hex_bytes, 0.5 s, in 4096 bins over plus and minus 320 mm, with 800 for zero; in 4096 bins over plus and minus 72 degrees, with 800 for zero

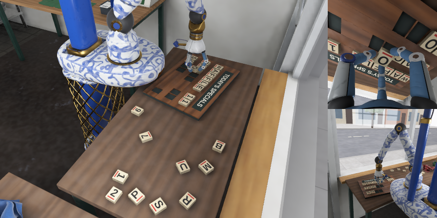R 148 710 1033, 0 99 -13, 64 10 76, 41, tips 0 -25 145, 27 13 146, -27 13 146. Base. Camera 777, 0 69 72, 100 0 0

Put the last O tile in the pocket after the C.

8118228007FB7FA7A2D11800800800800800800800800800800800800
